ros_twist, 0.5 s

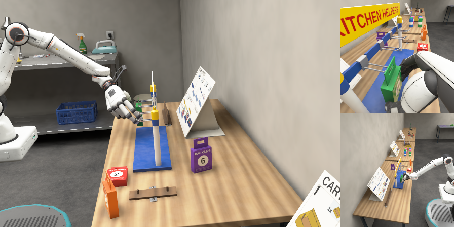R 737 -45 107, 61 -3 -79, -3 -100 2, 71, tips 21 19 176, 34 111 178, 9 111 178, -15 61 80, -31 60 73. Base. Camera 772 -1610 616, 7 95 -31, 99 -9 -5

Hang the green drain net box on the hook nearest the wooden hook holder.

twist: {linear: {x: 0.049, y: -0.002, z: -0.010}, angular: {x: 0.00, y: 0.00, z: 0.00}}
gripper: {position: 0.056}
thumb: {thumb_x: 0.000, thumb_y: 0.000, thumb_z: 0.000}
index: {index_x: 0.000, index_y: 0.000, index_z: 0.000}
middle: {middle_x: 0.000, middle_y: 0.000, middle_z: 0.000}
ring: {ring_x: 0.000, ring_y: 0.000, ring_z: 0.000}
little: {little_x: 0.000, little_y: 0.000, little_z: 0.000}
cmd_vel: {linear: {x: 0.000, y: 0.000}, angular: {z: 0.000}}
